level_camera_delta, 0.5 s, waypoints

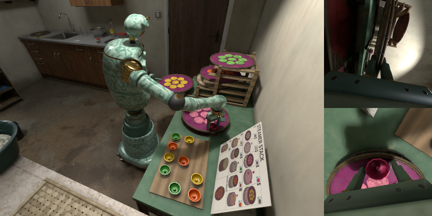R 323 772 754, 0 100 -1, -92 -1 -38, 70. L -40 763 1405, 93 -3 -38, -3 -100 0, 14. Base. Camera 837, -2 62 78, 100 4 0

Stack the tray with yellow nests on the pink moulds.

R493473457498506497500 L476485446499523498486 B500500500
